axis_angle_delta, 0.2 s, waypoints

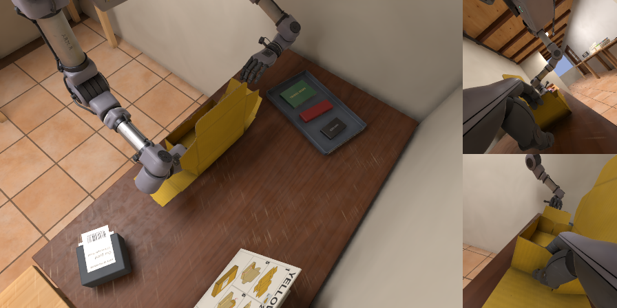R 263 -122 820, -34 22 -91, 4 97 22, 0, tips 16 43 124, 21 56 126, 5 56 126, -12 55 120, -29 51 110. L 231 285 895, 5 -68 -73, -5 73 -68, 55, tips 15 -12 125, 24 -82 125, 5 -82 125, -14 -82 122, -35 -82 109. Base. Camera 730 -384 1769, -31 38 -87, 72 69 5

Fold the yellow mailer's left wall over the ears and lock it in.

right position: -0.3 0.0 -1.0; rotation: -0.28 0.95 -0.13 1.9; thumb: 0.0 1.0 -0.3; index: -0.1 -0.7 -0.3; middle: 0.0 -0.5 -0.2; ring: 0.0 -0.1 0.1; little: 0.0 0.0 0.0
left position: 0.0 0.0 0.0; rotation: 0.90 0.35 -0.24 0.3; gripper: 5.5; thumb: 0.0 -0.1 0.0; index: 0.0 0.0 0.0; middle: 0.0 0.0 0.0; ring: 0.0 0.0 0.0; little: 0.0 0.0 0.0
base: 0.0 0.0 0.0
